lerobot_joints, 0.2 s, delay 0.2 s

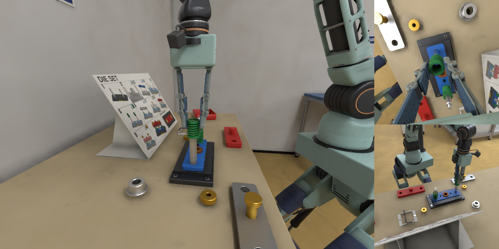R joints 9 20 22 89 -8 72 -62, 522 69 159, 1 0 -100, 97 -23 1, 31. Torso joints 252. Base. Camera 565 467 272, -7 -95 -30, -100 7 -1
{"j1.pos": 8.7, "j2.pos": 20.3, "j3.pos": 21.7, "j4.pos": 88.9, "j5.pos": -7.7, "j6.pos": 71.8, "j7.pos": -62.4, "grip.pos": 22, "t1.pos": 252.5, "forward.pos": 0.0, "left.pos": 0.0, "turn_left.pos": 0.0}

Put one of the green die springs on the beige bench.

{"j1.pos": 5.2, "j2.pos": 22.9, "j3.pos": 21.7, "j4.pos": 81.2, "j5.pos": -8.4, "j6.pos": 77.5, "j7.pos": -56.9, "grip.pos": 1, "t1.pos": 252.4, "forward.pos": 0.0, "left.pos": 0.0, "turn_left.pos": 0.0}
